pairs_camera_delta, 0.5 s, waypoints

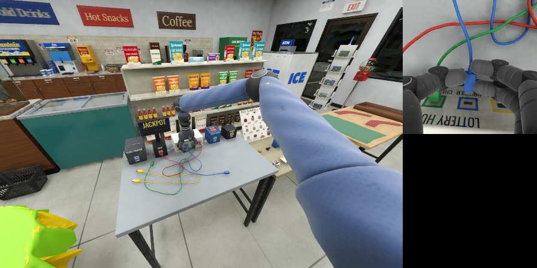R -95 115 979, 4 83 55, -92 24 -30, 6, tips 0 -16 159, 15 10 161, -15 16 160. Base. Head -14 33. Camera 685, 0 -83 -55

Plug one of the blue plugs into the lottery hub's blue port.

position x=-3 y=-5 z=+6 rotation rx=+0.8 ry=-0.2 rz=+0.5 grip=-6 thumb thumb_x=+0 thumb_y=+25 thumb_z=-17 index index_x=+0 index_y=-22 index_z=-15 middle middle_x=+0 middle_y=-22 middle_z=-13 | base forward=+0 left=+0 turn_left=+0.0
